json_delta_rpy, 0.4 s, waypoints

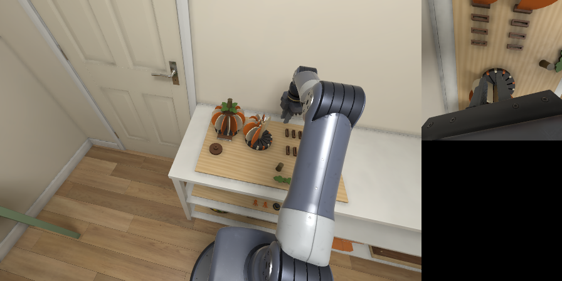R 682 -40 983, 1 0 -100, -92 -39 -1, 20. Base. Camera 15 170 1588, 60 14 -79, 22 -97 0

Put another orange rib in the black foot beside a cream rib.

{"arm": {"position": {"x": -35.2, "y": -58.2, "z": -3.4}, "rotation": {"roll": 0.1, "pitch": -0.1, "yaw": -39.3}}}
